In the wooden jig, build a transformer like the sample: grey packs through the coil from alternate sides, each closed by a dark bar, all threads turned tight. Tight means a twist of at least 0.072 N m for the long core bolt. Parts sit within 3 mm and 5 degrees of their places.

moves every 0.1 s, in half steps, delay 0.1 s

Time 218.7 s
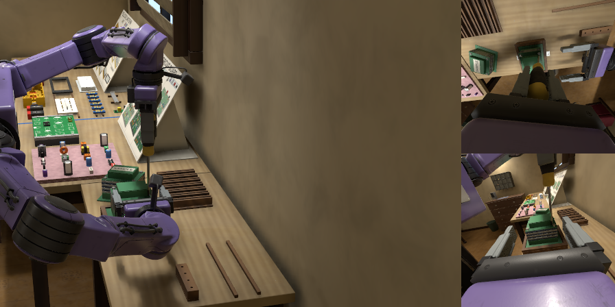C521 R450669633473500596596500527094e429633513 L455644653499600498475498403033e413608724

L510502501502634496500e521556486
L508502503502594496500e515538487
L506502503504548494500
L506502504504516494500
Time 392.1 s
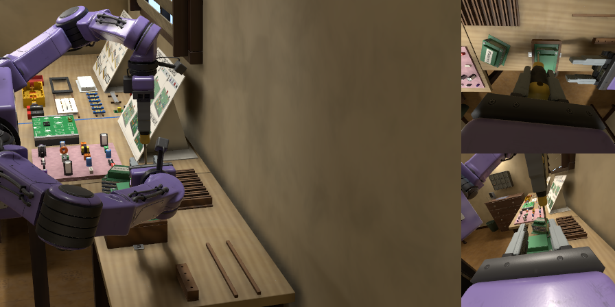C521 R452651650472504596596500528043e439629521 L450641667500600500514500401031e400594733

R507438557e533474537 L500468500500472500500
R505464533 L500478500500480500500
R503482514
R502494504500500500500 L500498498500496500500
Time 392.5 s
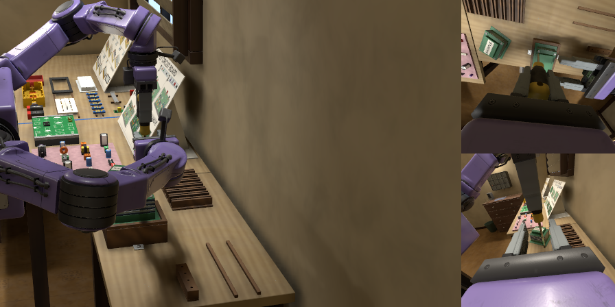C521 R453643658473505596596500528043e443626526 L450636667500600500527500404031e398590732

hold
R500500500
hold
hold
R494500518
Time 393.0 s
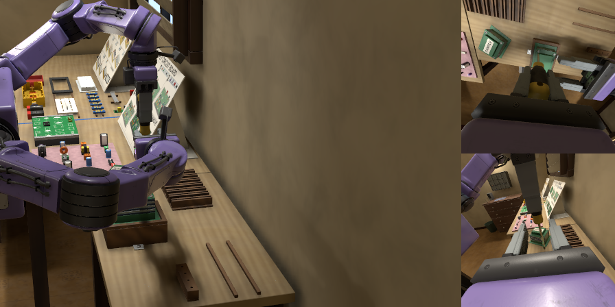C521 R453643658472506596596500528043e444626526 L450637667500600500528500404031e398590732

R491502537
R485502553
R485502557
R488502545
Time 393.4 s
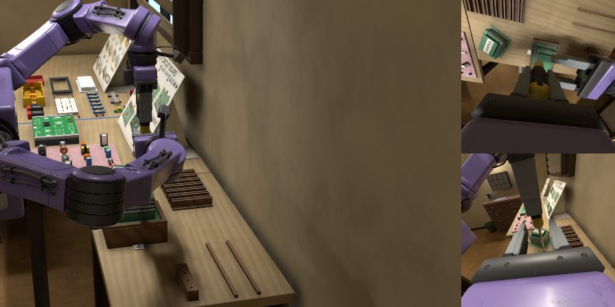C521 R451643664472505596596500528043e448626532 L450637667500600500528500404031e398590732

R491502531
R495500516
hold
hold
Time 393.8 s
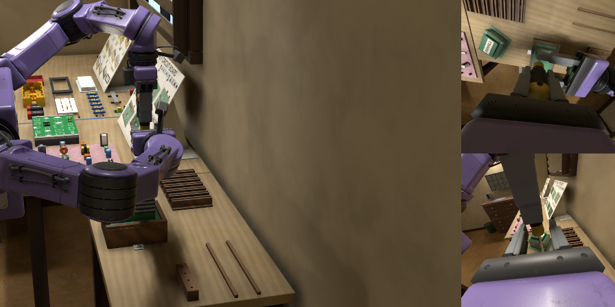C521 R450644669472505596596500528043e450627535 L450637667500600500528500404031e398590732

hold
R500500500500500498460
R500500500500500498460
R500500500500500500474
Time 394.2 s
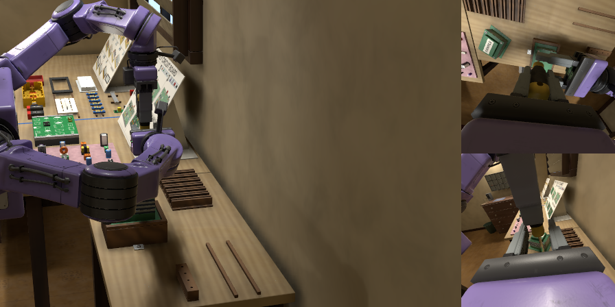C521 R450644669472506596596499528024e450627535 L450637667500600500528500404031e398590732

hold
L500498500500500500522
hold
hold
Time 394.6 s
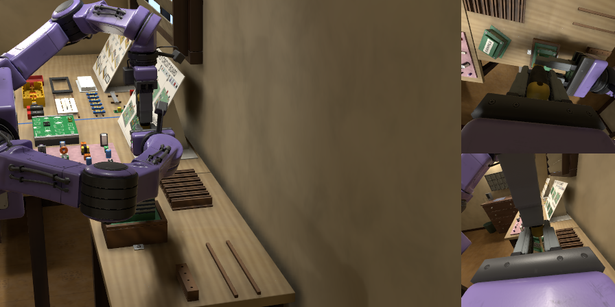C521 R450644669472506596596500528023e450627535 L450636667500600500528500404053e398590732

L498500500
hold
hold
L500500500
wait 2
R519518492488500495500 L500474500e498494496
R544538484473500490500 L500442500e493478489
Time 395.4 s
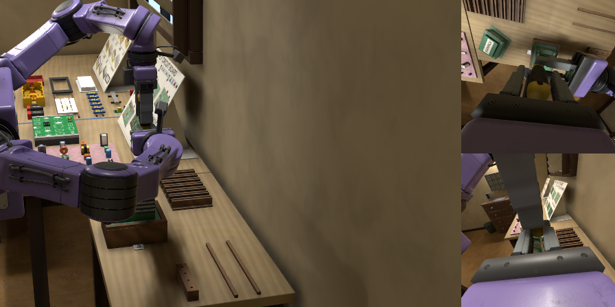C521 R450644669472506596596500528023e450626535 L450636667500600500528500404053e398590732

R575556472453500486500 L500406500500496500500e484458479
R596568462439500481500 L498394504500486500500e476446472
R610572453432500478500 L494428528500448500500e461452491
R617574448428500478500 L488480551500406500500e446464515
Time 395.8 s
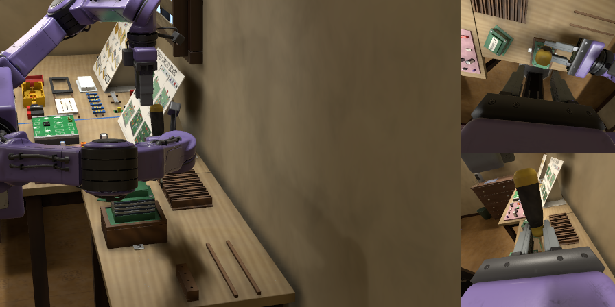C521 R463654665473534590596498529023e450609540 L450621667500600500533500406053e394582728

R619572446428500478500 L486528569500378500500e439478533
R619574446428500478500 L486550575500366500500e439484537
R617576446428500478500 L486562571500364500500e443488533
R615580444428498478500 L484564567500364500500e445490527
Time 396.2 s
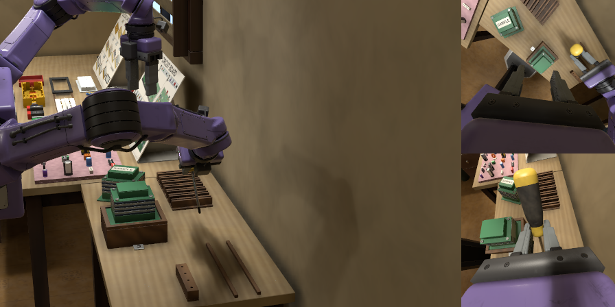C521 R483667655480571567595498530023e451595556 L448625679500600500587500451053e383579734

R607588445428498478500 L484568565500366500500e448492522
R597596448428498478500 L486568567500366500500e452492518
R580608457428498478500 L486568565500364500500e457490512
R563612463432498478500 L486568565500364500500e461488509
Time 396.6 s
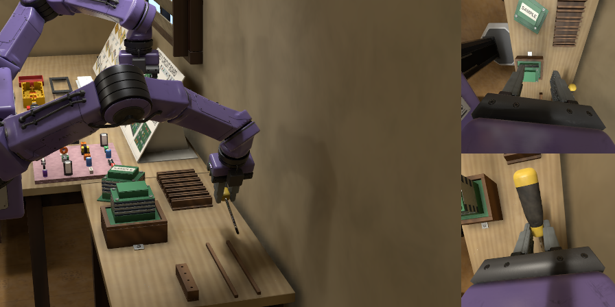C521 R502683646490595531595500532023e453596579 L445637690500600500595500531053e375577738

R538602477447498481500 L484568565500364500500e464488503
R517580487467498487500 L484566565500366500500e468486499
R502550496483498492500 L485566563500366500500e472484494
L485562561500370500500e479484488
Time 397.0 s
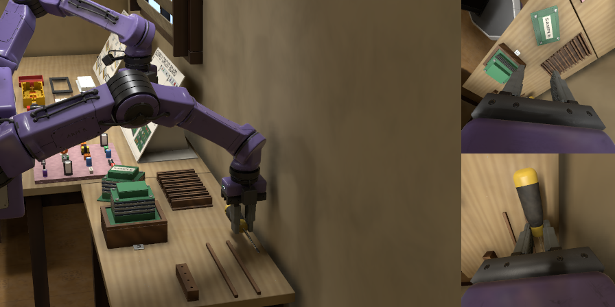C521 R509699642500600502595500532023e453604593 L443649702500600500541500591053e369575738

L487554553500388500500e485484487
L490540541500414500500e491488487
L496522526502450500500e497492492
L497510512502478500500
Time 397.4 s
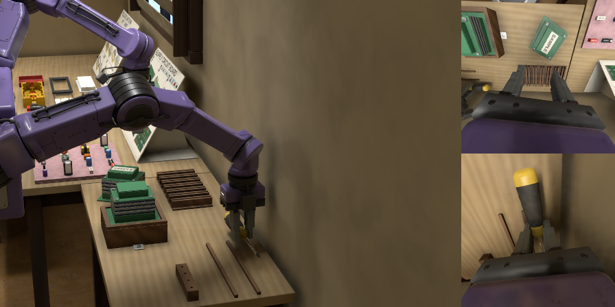C521 R509701642501600500594500533023e453605594 L441659711500600499478501597053e366573736

hold
hold
R500500500 L500500500500500500500
R500502500
R500514500502502502500
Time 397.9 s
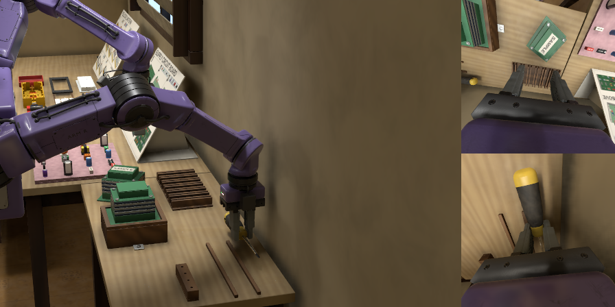C521 R509701642500600500594500533023e453605594 L440659712500600500472500596053e366573736

R500526500
R500528500
R500524500502500500500
hold
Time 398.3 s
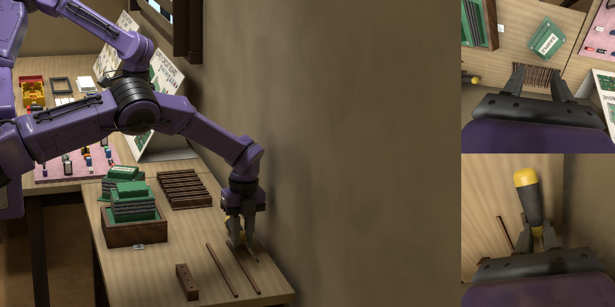C521 R509705642499600501595501532023e454608595 L440659712500600500472500596053e366573736

R500506500502500500510
hold
hold
R498506500
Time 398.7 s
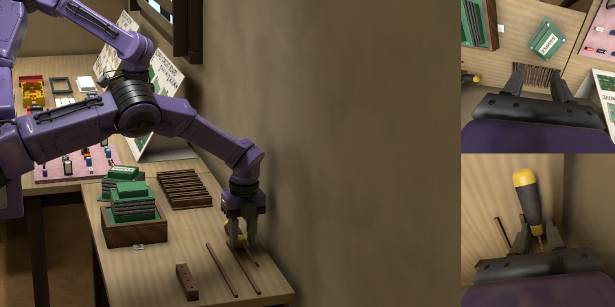C521 R509705642499600501595500532033e454608594 L440659712500600500472500596053e366573736

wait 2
R498484500
R498458500500498500500
R496420496500484498500e490448477
R487398491500466498500e485434463
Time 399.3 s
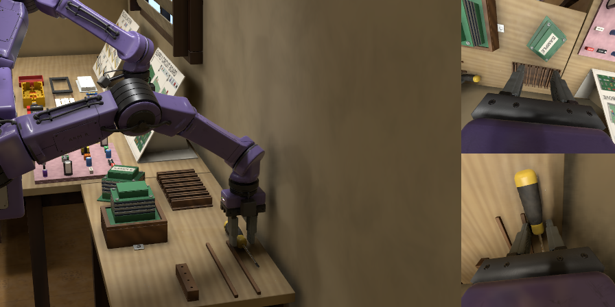C521 R509701642499600501594500533033e453604593 L441659712500600500472500596053e366573736

R470390475500444500500e481422444 L498498498
R453398462500428500500e476418430
R438410447498420500500e469420413
R427422440498418500500e466428403
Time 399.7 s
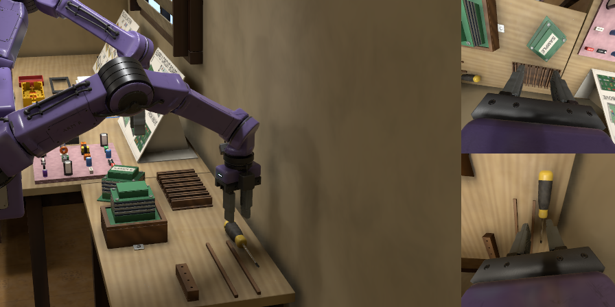C521 R504683637500600501578499563033e449589581 L440659712500600500472500596053e367573736

R419434433498416500500
R414440430498416502500
R412446426498416502500
R412450426498416502500e454478384
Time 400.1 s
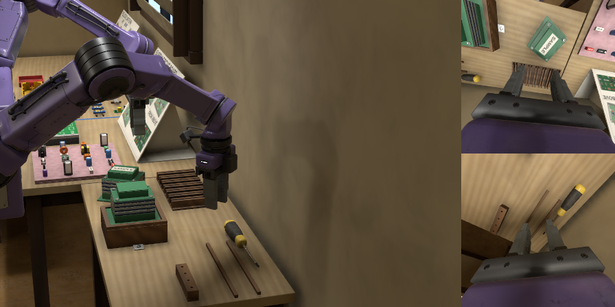C521 R492673627501600501544499590033e444581567 L440659712500600500473500596053e367573736

R412450426498418502500e452492381
R416452429498420502500e451504387
R431458442498432502500
R447466457498448502500
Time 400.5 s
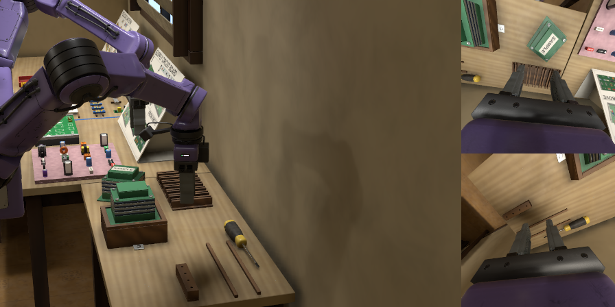C521 R475663613501600501490499600033e433579543 L440659712500600500472500596053e367573736

R470480475498470502500
hold
hold
hold
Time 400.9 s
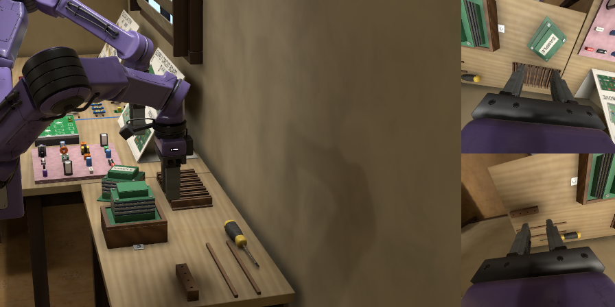C521 R470659608500600500473500596033e431579538 L440659712500600500472500596053e366573736

hold
hold
hold
hold
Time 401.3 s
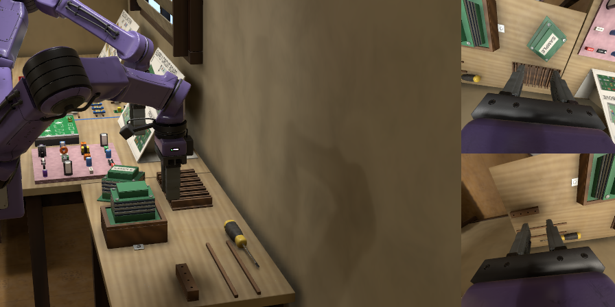C521 R470659608500600500473500596033e431579538 L440659712500600500472500596053e366573736

hold
hold
hold
hold
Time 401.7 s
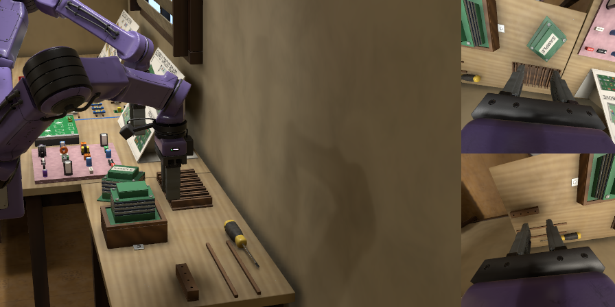C521 R470659608500600500473500596033e431579538 L440659712500600500472500596053e366573736

done
